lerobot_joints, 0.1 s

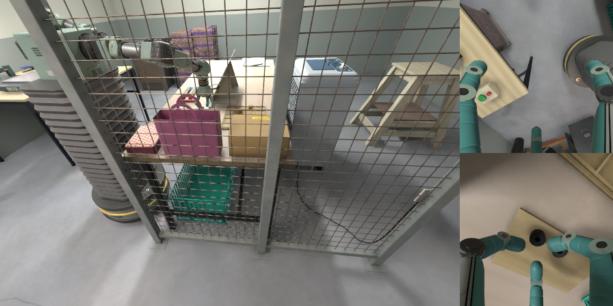R joints 91 110 -117 95 -114 76 -40, 181 -657 43, 0 1 -100, -100 -9 0, 34, tips 0 -25 133, 22 12 133, -21 12 132. L joints 91 -15 75 97 -45 -132 56, 468 413 270, 0 0 -100, 0 -100 0, 142, tips 0 82 147, 71 -41 147, -71 -41 147. Torso joints 355. Base. Camera -898 -1015 579, 76 16 -63, 17 -98 -5
{"right_j1.pos": 90.7, "right_j2.pos": 109.5, "right_j3.pos": -116.7, "right_j4.pos": 95.5, "right_j5.pos": -113.8, "right_j6.pos": 75.6, "right_j7.pos": -39.8, "right_grip.pos": 24, "right_thumb_x.pos": 0.0, "right_thumb_y.pos": -24.9, "right_thumb_z.pos": 133.2, "right_index_x.pos": 22.0, "right_index_y.pos": 12.3, "right_index_z.pos": 132.8, "right_middle_x.pos": -21.1, "right_middle_y.pos": 12.4, "right_middle_z.pos": 132.3, "left_j1.pos": 91.4, "left_j2.pos": -14.6, "left_j3.pos": 75.5, "left_j4.pos": 96.6, "left_j5.pos": -44.8, "left_j6.pos": -132.1, "left_j7.pos": 55.6, "left_grip.pos": 100, "left_thumb_x.pos": 0.0, "left_thumb_y.pos": 82.0, "left_thumb_z.pos": 146.6, "left_index_x.pos": 71.1, "left_index_y.pos": -41.1, "left_index_z.pos": 146.5, "left_middle_x.pos": -71.1, "left_middle_y.pos": -41.0, "left_middle_z.pos": 146.5, "t1.pos": 354.9, "forward.pos": 0.0, "left.pos": 0.0, "turn_left.pos": 0.0}

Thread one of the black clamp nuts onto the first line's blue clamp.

{"right_j1.pos": 90.6, "right_j2.pos": 109.7, "right_j3.pos": -116.8, "right_j4.pos": 95.3, "right_j5.pos": -114.0, "right_j6.pos": 75.0, "right_j7.pos": -40.9, "right_grip.pos": 24, "right_thumb_x.pos": 0.0, "right_thumb_y.pos": -25.0, "right_thumb_z.pos": 133.2, "right_index_x.pos": 21.5, "right_index_y.pos": 12.6, "right_index_z.pos": 132.1, "right_middle_x.pos": -21.3, "right_middle_y.pos": 12.6, "right_middle_z.pos": 132.4, "left_j1.pos": 91.4, "left_j2.pos": -14.6, "left_j3.pos": 75.4, "left_j4.pos": 96.7, "left_j5.pos": -44.8, "left_j6.pos": -132.1, "left_j7.pos": 55.6, "left_grip.pos": 100, "left_thumb_x.pos": 0.0, "left_thumb_y.pos": 82.0, "left_thumb_z.pos": 146.6, "left_index_x.pos": 71.1, "left_index_y.pos": -41.1, "left_index_z.pos": 146.5, "left_middle_x.pos": -71.1, "left_middle_y.pos": -41.0, "left_middle_z.pos": 146.5, "t1.pos": 354.9, "forward.pos": -0.1, "left.pos": 0.1, "turn_left.pos": 0.0}
